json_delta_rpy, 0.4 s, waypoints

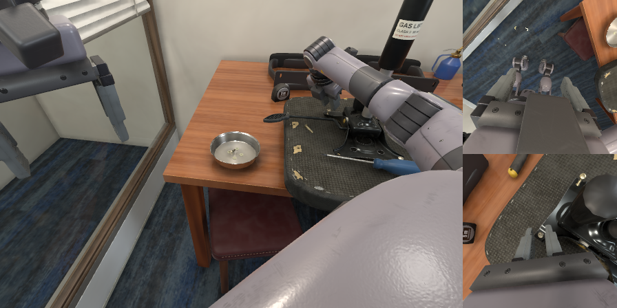R 475 -691 117, -2 -56 -83, -100 0 2, 24. L 403 -26 320, 0 0 -100, 0 -100 0, 94. Camera 126 -49 492, 60 -44 -67, -59 -81 0

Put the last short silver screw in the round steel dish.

{"right": {"position": {"x": 1.3, "y": -3.7, "z": -17.8}, "rotation": {"roll": 0.0, "pitch": 0.1, "yaw": 0.0}}, "left": {"position": {"x": 0.1, "y": -0.2, "z": -0.1}}}
